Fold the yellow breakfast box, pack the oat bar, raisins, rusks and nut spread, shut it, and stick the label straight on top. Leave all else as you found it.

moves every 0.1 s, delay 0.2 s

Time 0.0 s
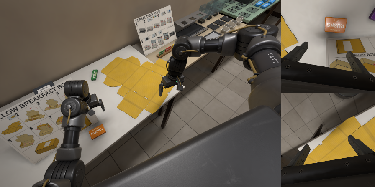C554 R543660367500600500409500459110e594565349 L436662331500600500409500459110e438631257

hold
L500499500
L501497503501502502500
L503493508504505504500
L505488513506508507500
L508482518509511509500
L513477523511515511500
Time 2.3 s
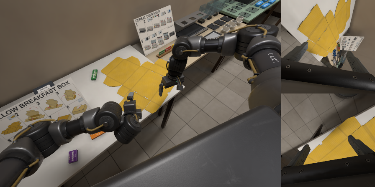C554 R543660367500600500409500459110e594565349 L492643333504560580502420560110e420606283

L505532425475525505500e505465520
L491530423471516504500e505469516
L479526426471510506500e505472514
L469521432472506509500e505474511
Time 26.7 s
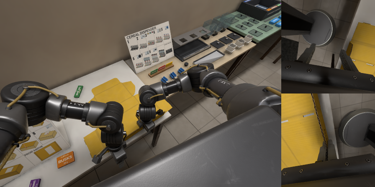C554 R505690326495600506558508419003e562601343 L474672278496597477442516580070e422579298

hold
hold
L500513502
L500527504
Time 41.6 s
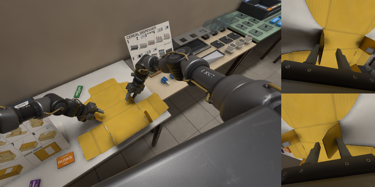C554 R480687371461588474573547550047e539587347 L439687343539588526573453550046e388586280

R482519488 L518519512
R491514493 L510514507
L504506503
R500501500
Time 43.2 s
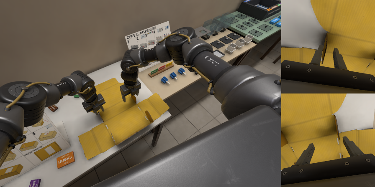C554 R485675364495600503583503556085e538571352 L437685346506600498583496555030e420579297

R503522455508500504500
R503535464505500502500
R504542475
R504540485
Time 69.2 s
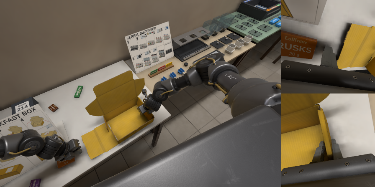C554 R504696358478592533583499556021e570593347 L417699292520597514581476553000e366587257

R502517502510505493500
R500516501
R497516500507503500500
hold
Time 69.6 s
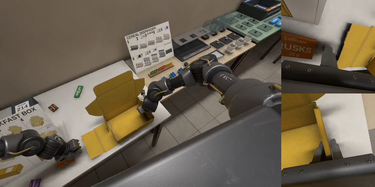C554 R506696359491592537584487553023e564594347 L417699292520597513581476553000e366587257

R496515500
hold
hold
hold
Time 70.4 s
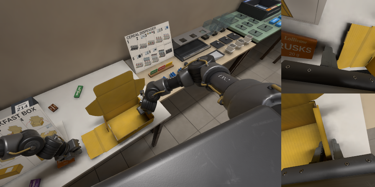C554 R507697359493593537584486552023e563595347 L417698292520597513581476553000e366587257

hold
hold
hold
R497506502505501505500
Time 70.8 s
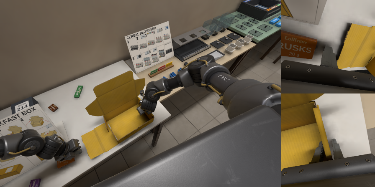C554 R507697359493593537584485552023e563595346 L417698292520597513581476553000e366587257

R497499503503499508503
R496495503501497511500
R495493502499496513500
R497495500499497509500
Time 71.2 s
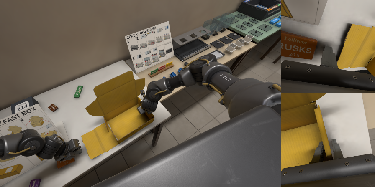C554 R507696358489593536584489553023e565594346 L417698292521597513581476553000e366587257

hold
hold
R499500500501500501500
hold
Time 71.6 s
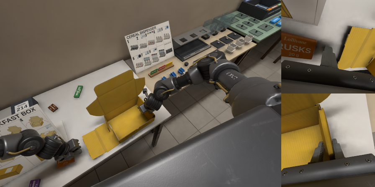C554 R505694358478592533582500557026e571591346 L417698291520597513581476553000e366587256

hold
hold
R502501501501501498497 L502487499499499501500
R502501502502501496500 L504473499498497503540
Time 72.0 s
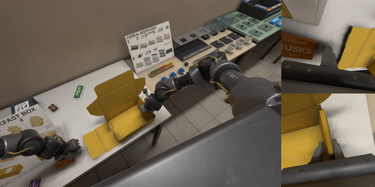C554 R505694358477591534582500557026e573591346 L417698291520597513581476553000e366587256

R502501503503502495500 L509458501497493504540e499473516
R503500503504502495500 L517454504495487505540
R504500504504502495500 L528458512493476506540
R504500504504502495500 L538467520491465506540
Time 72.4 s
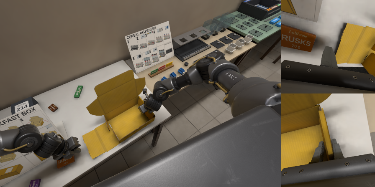C554 R506694359481591536583496556024e571592347 L419689291517598512579479557002e365581259

R503501504504503495500 L544474525491458505530
R503501503504503495500 L546479527492455505540e556494551
L546486529493452504540e558498544
L545493532494448503528
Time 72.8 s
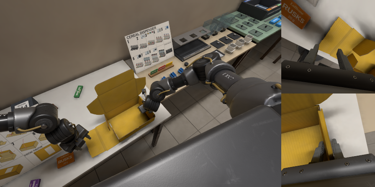C554 R507694360488590541584488553024e567593346 L432674298506600506549491587059e377575276

L541500534496448501500
L537504533499451500500
L528508527500461500500
L521511520500471500500
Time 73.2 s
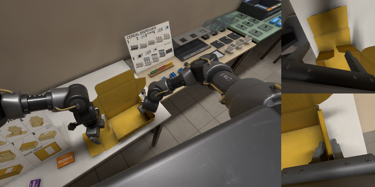C554 R507694360490590543584485552024e565593346 L450671311500600500482500598102e399576291

L511516511500484500500
L504520504501494500478
L500518501501499500500
L500514500500500500460
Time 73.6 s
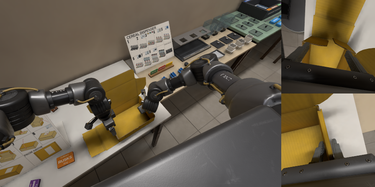C554 R507694360491590543584484551024e565593346 L459675319500600499443501582102e410582293

L500508500500500500468
L500506499
hold
hold
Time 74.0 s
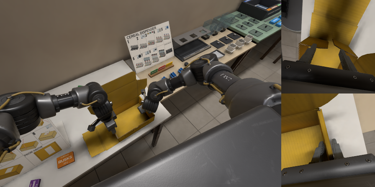C554 R508694360491590543584484551024e565593346 L459681320500600499442501581058e412585293

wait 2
R501502501500501500497
R501503502500502500500
R501503503500502500500
R500503502500501500497
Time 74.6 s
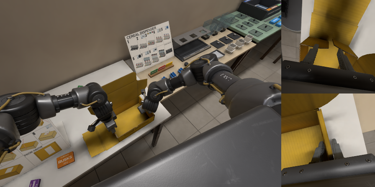C554 R508695360491590543585485551023e565593346 L459681320500600500442501581054e412586293

hold
R500503502501500500497
R500506502
R500509502501500500497
R500513502
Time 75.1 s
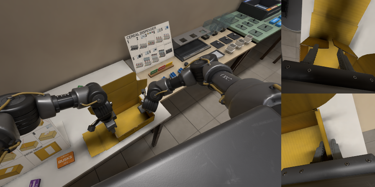C554 R508695361491590542585485550020e565594346 L459681320500600500442500581054e412586293

R500516502 L500503500
R500519502
R500521502
R499520503503500500507
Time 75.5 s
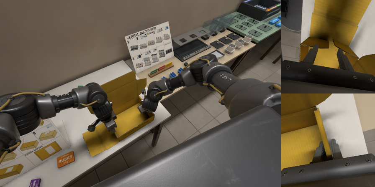C554 R508696362492591541585485550021e565594347 L459681321500600500442500581054e412586294

R499518503
hold
hold
hold
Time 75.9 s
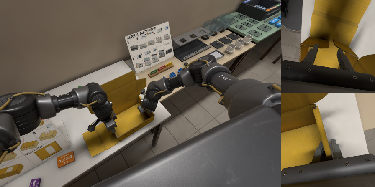C554 R508697362493592539585485550021e564595347 L459681321500600500442500581054e412586294

hold
hold
hold
hold
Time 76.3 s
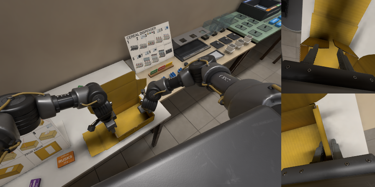C554 R508697362493592539585485550021e564595347 L459681321500600500442500581054e412586294

R499516504505500502510
R499516504505500502504
hold
R499515504
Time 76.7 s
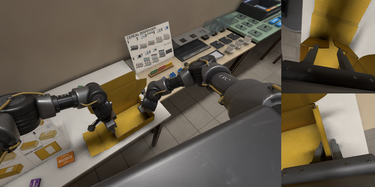C554 R508697361493592539585485550021e564595347 L459681321500600500442500581054e412586294

hold
R498513504
R498506504504498506500
R497499504502497509503
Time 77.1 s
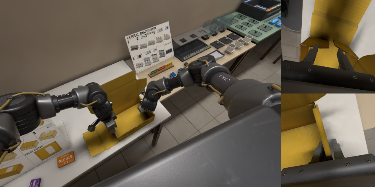C554 R509697361495592538585484550025e563595347 L459681321500600500442500581054e412586294

R495495503499495512500
R495493502498494513500
R495495500498495510500
hold
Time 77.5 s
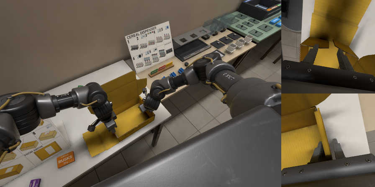C554 R508695361484592535584494554028e568592347 L459681320500600499442501581054e412586293

hold
hold
hold
hold
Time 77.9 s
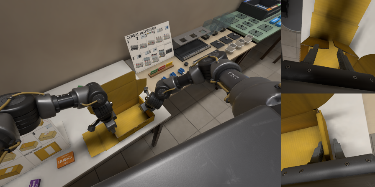C554 R506694360478592534583500556028e573591347 L459681320500600499442501581054e412586293

hold
hold
hold
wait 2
R500503501500500500480
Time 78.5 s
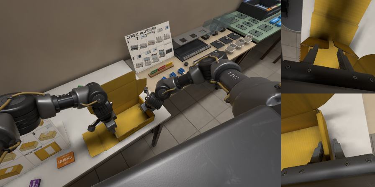C554 R506694360477591534583500556028e573591347 L459681320500600499442501581054e412586293

R500505501 L499501501501501500500
L498490503501504500500
R500502500 L495480504501509500488e494481506
L487482498501523501500
R500502500500500500497 L477493487502537501474
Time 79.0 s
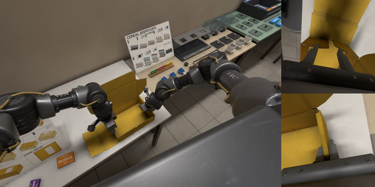C554 R506695360477591534583500556010e573591346 L459680320500600500443500582054e411585293

L469501479503548502500
L465503477503553502486
L465504476503555502500
L465504476503554502485e463486484
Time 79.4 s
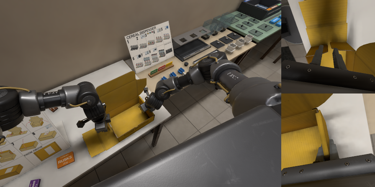C554 R506695360477591534583500556009e573591346 L451675316499600503485497599028e402578292

L464506474504553501500e461486480
L463511474504550499500
L462521473505537494500
L464530476505522490500e447524442
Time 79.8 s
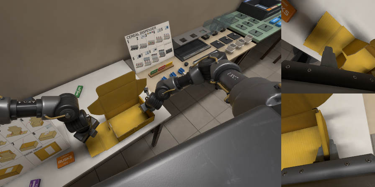C554 R506695360477591534583500556009e573591346 L437677306501600508557493582000e388573286

L470534480504510489500e459530444
L479535486503504490500
L491532495
L500529500
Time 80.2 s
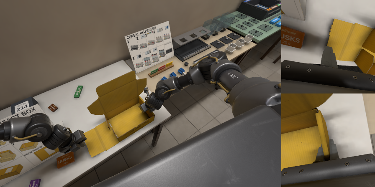C554 R507695360477591534583500556009e573591346 L424687297515598512581481555000e370579266

L503517502
L502507501
L500501500
hold
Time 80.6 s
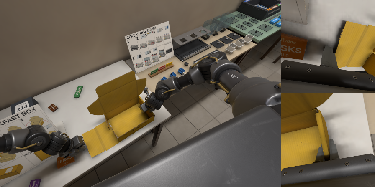C554 R506695360477591534583500556009e573591346 L421698295520597513581476554000e370587261

hold
L500500501500500499500
L501500501
L506500504502500498500
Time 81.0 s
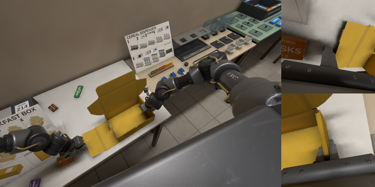C554 R506695360477591534583500556009e573591346 L421698295520597514580476554000e370587261

L512499508504500495500
L515496510509500491500
L514491510513500489500
L515485510516501490500
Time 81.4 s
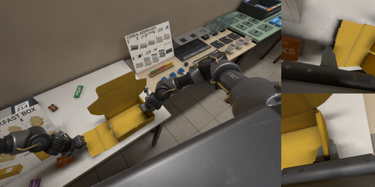C554 R506695360477591534583500556009e573591346 L424698297525595517579470553000e370588261

L518480513516501494500
L522477515514501499500e497500495
L521476515511501503512e501497504
L522472516509501505500e503495510
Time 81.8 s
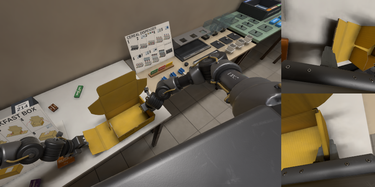C554 R507695361477591534583500556009e574591347 L430692301534587536576452545000e365590252

L523470516508500505524e506494515
L525470519505500505500
L527473520503499504518
L528479521
